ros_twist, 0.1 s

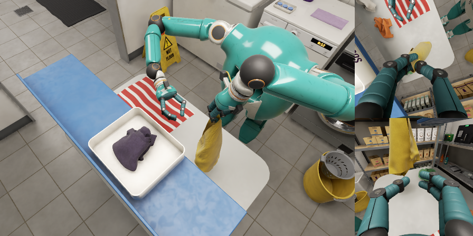R 463 -106 1051, 30 93 -19, 95 -31 1, 18, tips 0 -17 144, 12 19 145, -12 17 145. L 476 68 1242, 1 -24 -97, -86 50 -14, 0, tips 0 2 144, 12 1 147, -12 -3 147. Base. Camera 846 239 1809, -41 -37 -83, -70 72 2

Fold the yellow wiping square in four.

right_twist: {linear: {x: 0.000, y: 0.068, z: 0.007}, angular: {x: 0.06, y: 0.00, z: -0.15}}
right_gripper: {position: 0.019}
right_thumb: {thumb_x: 0.000, thumb_y: -0.069, thumb_z: 0.020}
right_index: {index_x: 0.000, index_y: 0.041, index_z: 0.014}
right_middle: {middle_x: 0.000, middle_y: 0.068, middle_z: 0.013}
left_twist: {linear: {x: 0.000, y: 0.000, z: 0.000}, angular: {x: 0.00, y: 0.00, z: 0.00}}
left_gripper: {position: 0.000}
left_thumb: {thumb_x: 0.000, thumb_y: 0.000, thumb_z: 0.000}
left_index: {index_x: 0.000, index_y: 0.000, index_z: 0.000}
left_middle: {middle_x: 0.000, middle_y: 0.000, middle_z: 0.000}
cmd_vel: {linear: {x: 0.000, y: 0.000}, angular: {z: 0.00}}
